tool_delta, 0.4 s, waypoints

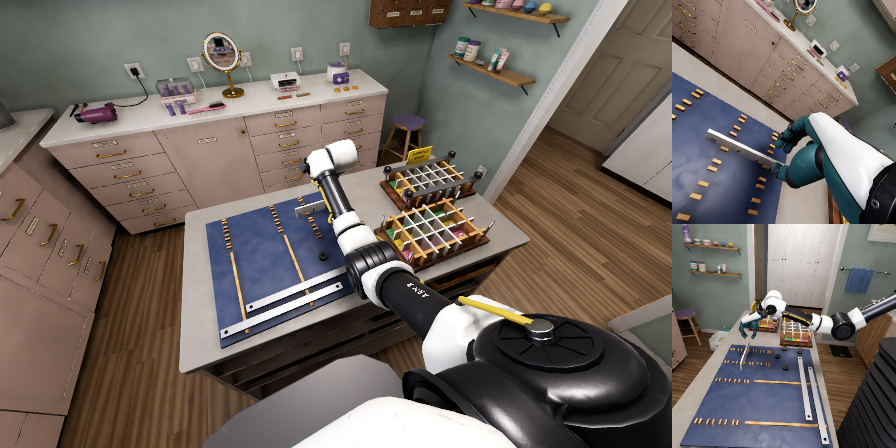R -32 546 658, -1 100 5, -31 -5 95, 21, tips 15 29 125, 24 65 126, 6 65 125, -10 40 66, -21 39 60. Base. Head -26 48. Camera 674, 0 75 67, 100 0 0

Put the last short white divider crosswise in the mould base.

R525512547499501490499t500500500i500500500m500501501r500500500l500500500 B500500500
